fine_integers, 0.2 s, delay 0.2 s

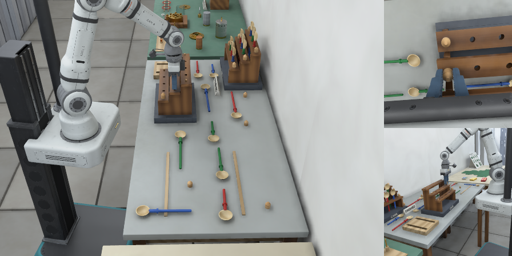R 405 241 1032, 0 0 -100, -20 98 0, 17. Base. Camera 722 -1274 1969, -12 79 -60, 99 16 0
40519,24114,103160,3080,-31238,28,1742,0,0,0

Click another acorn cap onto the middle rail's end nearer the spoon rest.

40509,24104,101645,3075,-31228,45,9,17,1,0
